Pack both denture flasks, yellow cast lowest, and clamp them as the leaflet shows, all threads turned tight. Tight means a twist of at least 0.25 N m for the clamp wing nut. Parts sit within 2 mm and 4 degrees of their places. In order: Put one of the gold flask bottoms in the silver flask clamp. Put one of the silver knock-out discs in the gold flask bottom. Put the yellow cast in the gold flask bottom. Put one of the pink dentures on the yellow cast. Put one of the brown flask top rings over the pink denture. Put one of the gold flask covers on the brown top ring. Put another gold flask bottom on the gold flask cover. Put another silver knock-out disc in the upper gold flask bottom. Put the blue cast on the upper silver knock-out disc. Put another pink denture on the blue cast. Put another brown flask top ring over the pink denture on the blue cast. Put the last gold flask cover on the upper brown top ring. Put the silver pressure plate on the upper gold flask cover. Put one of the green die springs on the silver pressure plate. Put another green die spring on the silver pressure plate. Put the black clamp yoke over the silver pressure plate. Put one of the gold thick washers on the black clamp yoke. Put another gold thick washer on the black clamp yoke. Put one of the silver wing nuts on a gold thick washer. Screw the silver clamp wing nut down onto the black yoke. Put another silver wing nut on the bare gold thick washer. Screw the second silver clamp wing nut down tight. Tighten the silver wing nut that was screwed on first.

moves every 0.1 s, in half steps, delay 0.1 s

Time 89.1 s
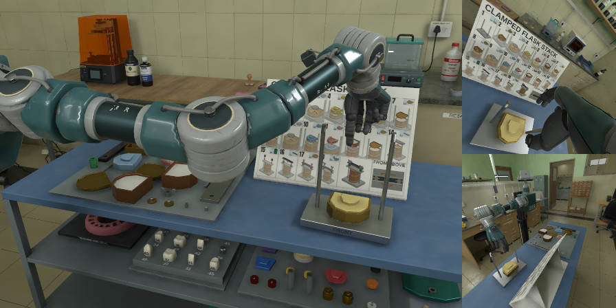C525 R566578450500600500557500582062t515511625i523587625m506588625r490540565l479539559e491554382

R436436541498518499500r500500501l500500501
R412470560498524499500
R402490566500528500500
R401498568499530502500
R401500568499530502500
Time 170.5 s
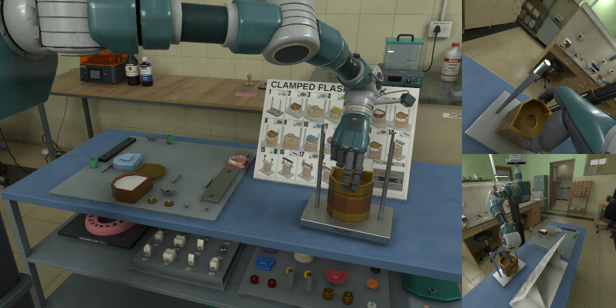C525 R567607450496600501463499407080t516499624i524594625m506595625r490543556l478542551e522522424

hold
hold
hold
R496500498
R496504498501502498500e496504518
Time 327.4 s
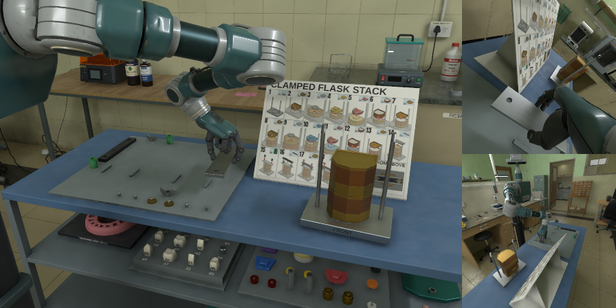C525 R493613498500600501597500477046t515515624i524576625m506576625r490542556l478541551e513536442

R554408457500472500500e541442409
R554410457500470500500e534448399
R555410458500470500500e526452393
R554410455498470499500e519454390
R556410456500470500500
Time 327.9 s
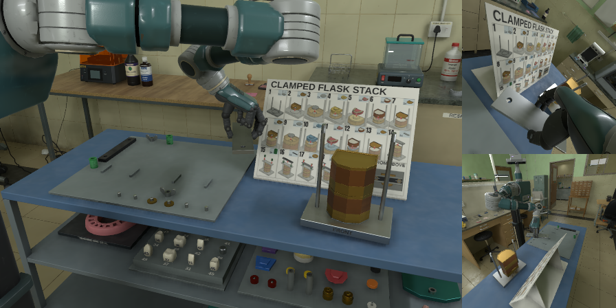C525 R506592487500600501600500503046t515515624i524576625m506576625r490542556l478541551e523522418

R555412453499470502500
R557412454500470500500
R563424455500466500500
R571440454500462500500
R575462454500460500500
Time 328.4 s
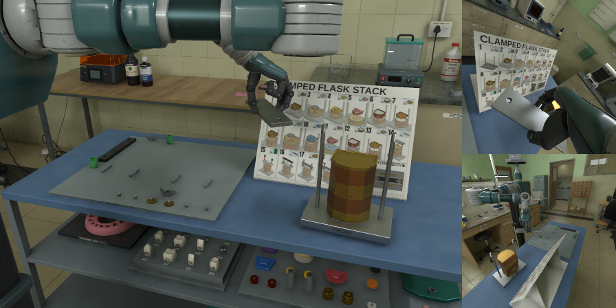C525 R521571475500600500596500530046t515515624i524576625m506576625r490542556l478541551e522515389

R574476455500458500500
R572488461500458500500
R572492461500458500500e469502434
R570496460500458500500e470504446
R571494458502458501500e477506460
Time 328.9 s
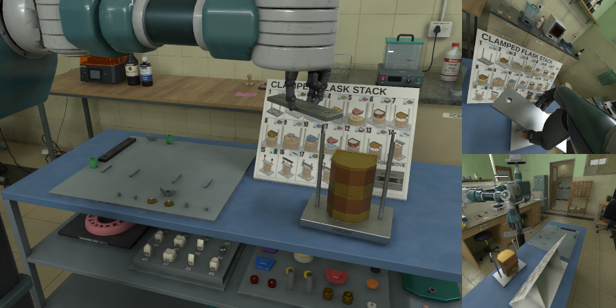C525 R540567465499600500579501561046t515515624i524576625m506576625r490542556l478541551e515514367

R572494461502458501500
R572494461501460498500
R572494461501460498500
R566498463501460498500
R549512472502470496500
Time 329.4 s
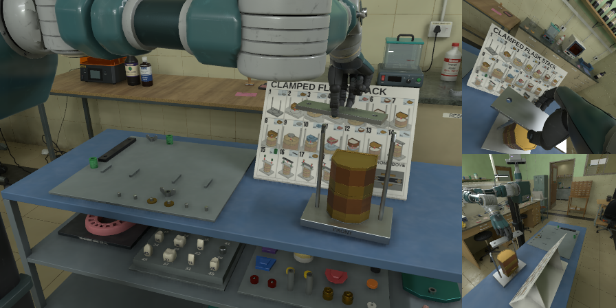C525 R559567455499600500553501585046t515515624i524576625m506576625r490542556l478541551e511515360

R526526483500482496500
R506522492500492496500
hold
hold
hold
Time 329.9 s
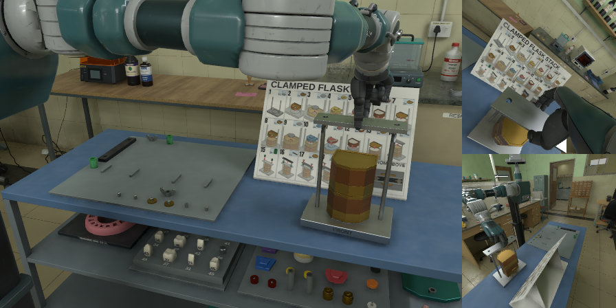C525 R567572451502600500540499592046t515515624i524576625m506576625r490542556l478541551e511515361

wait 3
R496492500
hold
R494492499
hold
hold
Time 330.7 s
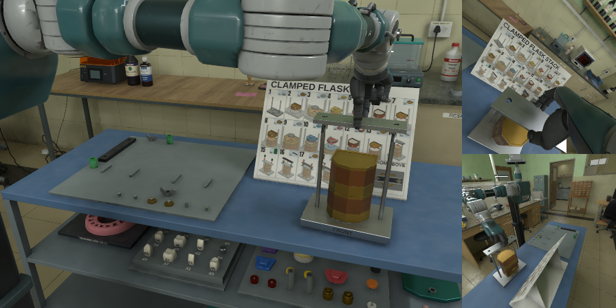C525 R567572451502600500540499592046t515515624i524576625m506576625r490542556l478541551e511515361

hold
R496502500499500502500
R497508501500500504500
R497512501
R496510498
R495504497
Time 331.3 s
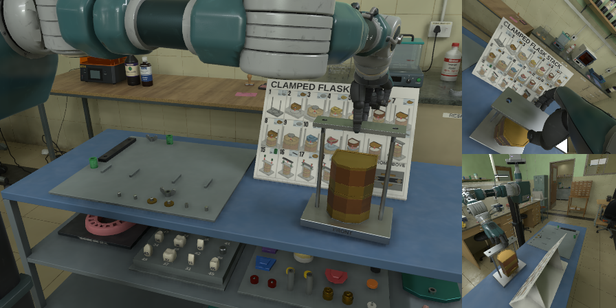C525 R567574451500600500540500592046t515515624i524576625m506576625r490542556l478541551e512515362

hold
hold
hold
hold
R496510500
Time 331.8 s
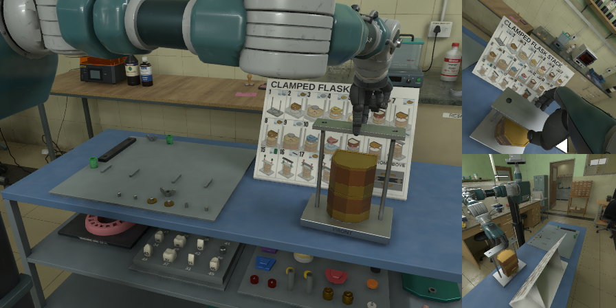C525 R567575451500600500540500592046t515515624i524576625m506576625r490542556l478541551e512515362

R496526498
R496538498e504506511
R496536498e505506509
R496534498e506506512
R496534498
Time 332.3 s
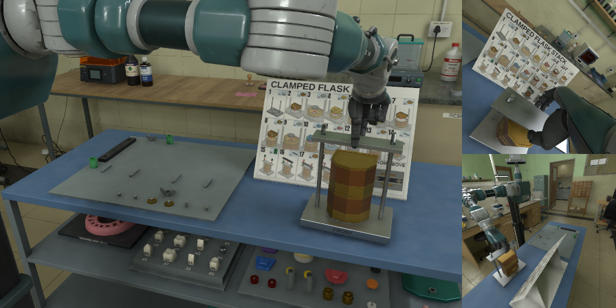C525 R567584451499600500540500592046t515515624i524576625m506576625r490542556l478541551e513515363

R496530498
R495526497
R496516498
R496508500i499485497m499485495r499501500
R496500500
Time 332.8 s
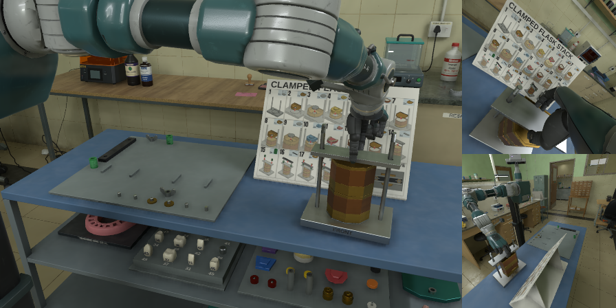C525 R567592451499600500540500592046t515515624i524576625m506576625r490542556l478541551e514516365

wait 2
R495500497t501515498i500493499m500492498
Rt500499500i500499500m500499500
Ri500501500m500501500
Rt500499500i500502500m500502500
Rt500499500i500502500m500502500
Rt500498500i500503500m500503500
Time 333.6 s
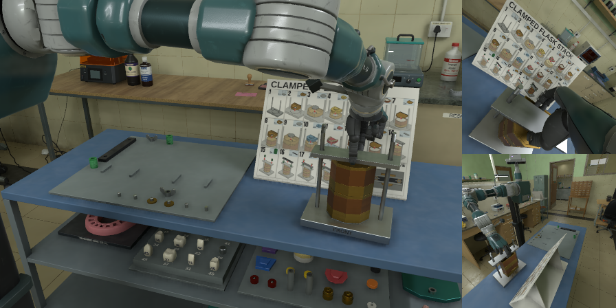C525 R567592451500600501540500592051t515512624i524579625m506579625r489543556l478541551e514516365

R496498498t500493500i500508500m500508500r500498503l500500502
Rt500495500i500507500m500507500r500499503l500499503
Rm500504500r500498506l501497504
Rt501500500r500500504l501498505
Ri499502500m500501500l500500503
Ri499500500r500500502l501500503
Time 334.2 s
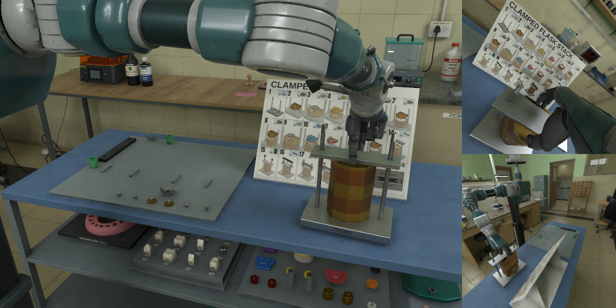C525 R567592451500600501540500592063t515507624i524586625m506585625r490541561l478539555e514516365

R496492500t500501500r500500502
R496478500i500499500l501499502
R497462501r500500502l500500502
R498452499
R496460498
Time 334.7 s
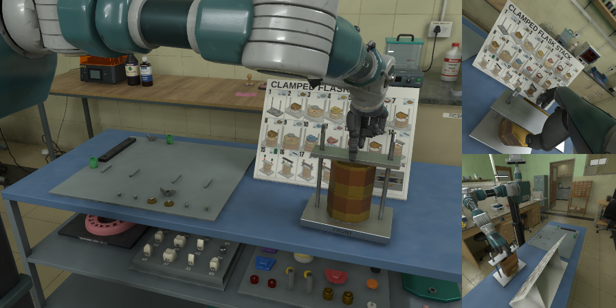C525 R567588451500600500540500592063t515508624i523586625m506586625r490541564l479539559e513515364

R496478500r500499501
R496492500
hold
hold
R496466500t500503500i500498500m500497500
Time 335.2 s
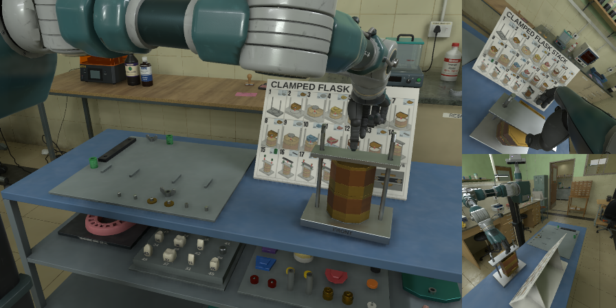C525 R567583451500600500540500592063t515508624i523585625m506586625r490540566l478539560e513515363

R494434504t500508500i500492500m500492500
R479414517t500512500i500488500m500488500
R460420534t500502500i500499500m500499500e502504505
R438446557498498499500t500511498i500496499m500495499r500500498l501500498e510504516
R425476575500496500500t500501500i500497500m500497500r501500500l501500500
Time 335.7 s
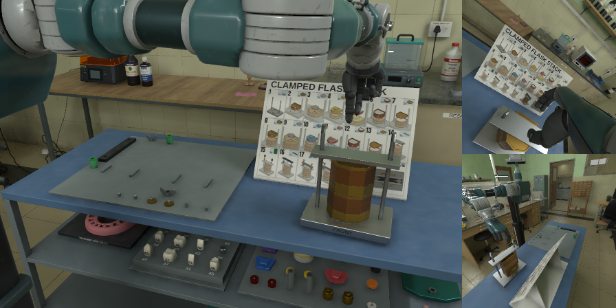C525 R562567456500600501540500592047t515516624i523578626m506578625r490540566l478539560e512515362

R414498583t500503500
R414500583500496500500t500500501i500499500m500500501r500500501l500500501
R413502581500496500500t501513498i500495499m500495499r500500499l500500499
R413504581500496500500t500501500i500499500m500499500r499500500l499500500
R411508580t500506499i500496500m500496499r500500499l500500499
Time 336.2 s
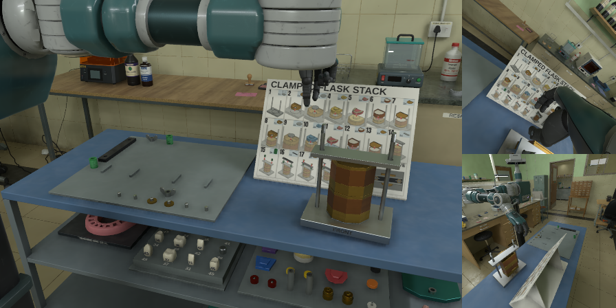C525 R541567476500600500537500593032t516525624i523572625m506572625r490540565l479539559e517514371

R413510581500496500500t499494501i500501501m500501501r500500501l500500501
R414516579i500501500
R414518579500496500500
R414518579m500501500e517502586
R414518579503496499500e513500590
